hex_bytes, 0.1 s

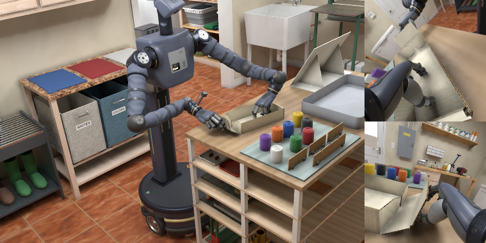R 111 935 1740, 62 76 -23, 30 -49 -82, 42, tips 15 18 125, 24 76 125, 6 75 125, -10 40 66, -21 39 59. L 342 957 1868, 0 100 -2, 87 0 49, 64, tips 15 -5 124, 24 -82 124, 6 -88 124, -10 -40 65, -21 -39 59. Base. Camera 973, -4 45 89, 100 9 0

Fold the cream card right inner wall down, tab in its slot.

8548237F87EF80A7A68F48008008008008008008008008008008008008008008008008008008008008005A4800800800800800800800800800800800800800800800800800800
